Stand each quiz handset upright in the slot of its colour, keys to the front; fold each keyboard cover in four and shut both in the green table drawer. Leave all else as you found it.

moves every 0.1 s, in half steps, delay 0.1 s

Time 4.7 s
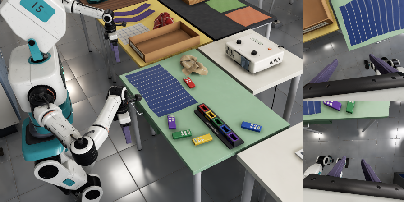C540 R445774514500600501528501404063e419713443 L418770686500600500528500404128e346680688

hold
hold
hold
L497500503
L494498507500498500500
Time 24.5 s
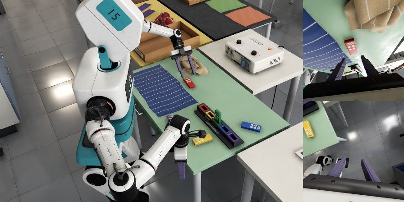C540 R505774461500600500493500400063e456713403 L529798658523571433596494527062e455712671

L497502520496496506500
L500502508500498502500
L500502504
L500502502500500500500
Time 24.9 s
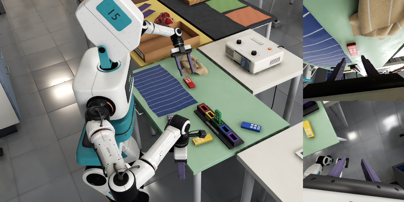C540 R505774461500600500493500400063e456713403 L528799662521570431596500530062e461715669

hold
hold
L500522500500496500500
L500544502500492500500
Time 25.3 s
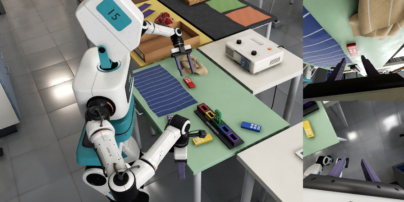C540 R505774461500600500493500400063e456713403 L528799662522569431595500530062e461716669

L500548502500494500500
L500542502500496500490
L500532500
L500524500
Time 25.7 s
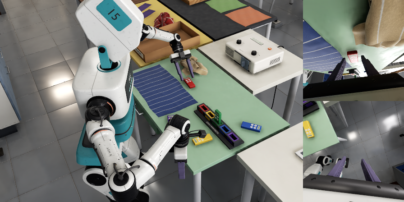C540 R505774461500600500494500400063e456713403 L528809662524569432594500534062e463722667

hold
L500504500
hold
L500500500500500500478
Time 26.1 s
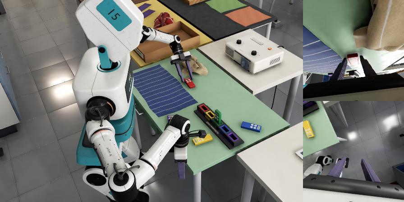C540 R505774461500600500493500400063e456713403 L528811662525569432594500534052e464724666

hold
hold
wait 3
L500466496
L502434492502500498500
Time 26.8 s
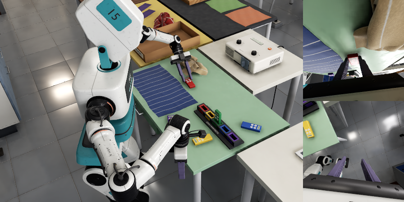C540 R505774461500600500493500400063e456713403 L528811662525569432594500534039e464724666

L505438478513504487500
L510460459523512477500
L513470445530516470500
L516476431536520466500
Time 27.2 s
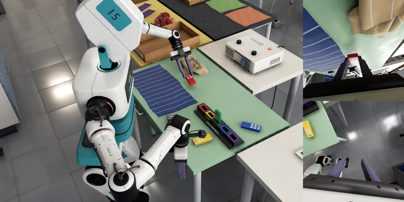C540 R505774461500600500493500400063e456713403 L530800657528573438595488530039e451713672

L515478423542524463500
L515478421544526465500
L517478423544524469500
L516480427544524473500
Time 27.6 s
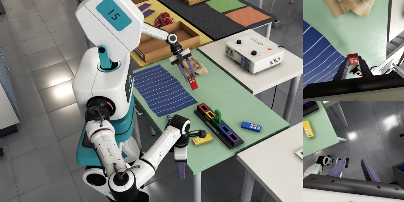C540 R505774461500600500493500400063e457713404 L533795642540581457591458506039e438708673

L514480431543524477500
L514480431543526479500
L516480427549526481500
L518478425553526483500
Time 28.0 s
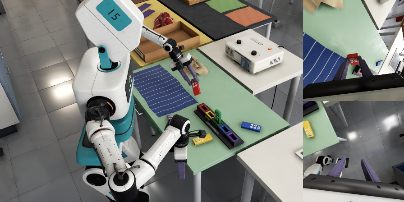C540 R505774461500600500493500400063e457713404 L536791626549584476580446473039e440708673

L521474423557528483500
L521472421561528486500
L521470419564528490500
L519470417564526494500
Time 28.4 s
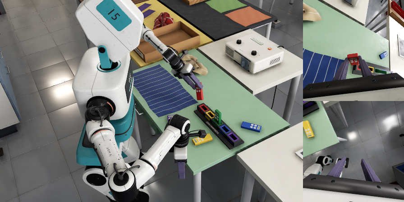C540 R505774461500600500493500400063e457713404 L540785609557582501564457436039e460716669

L517472417564526498500e655532386
L514478425560522502500e635516378
L509502451540514502500
L503526476518508501500
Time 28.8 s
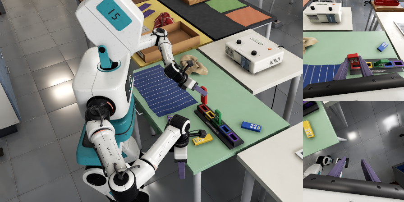C540 R505774461500600500493500400063e457712404 L544779591561574527548492413039e492723647

L500528494506504502500
L500514500
hold
hold
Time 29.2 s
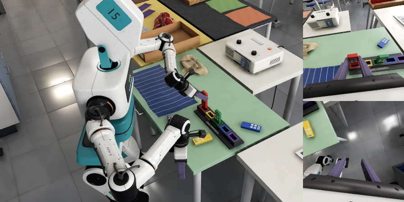C540 R505774461500600500494500400063e456712404 L544784588562572531545500411039e496726641

hold
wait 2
L500502500
L498506500
L498510500
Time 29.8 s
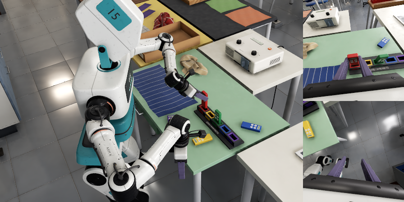C540 R505774461500600500493500400063e456712403 L544784588562572531545500411039e496726641

L500510500
L500510500
L500512500
L500512500
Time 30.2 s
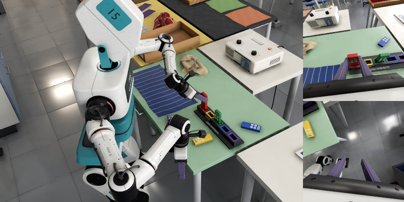C540 R505774461500600500493500400063e456712403 L544786588562572531545500411039e495727641

L500512500
L500510500
hold
hold
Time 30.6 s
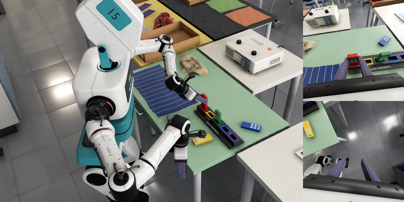C540 R505774461500600500493500400063e456712403 L544789588562572531545500411039e495729641

L498502500
L500512500
L500520500
L500520500
L500514500500500500513
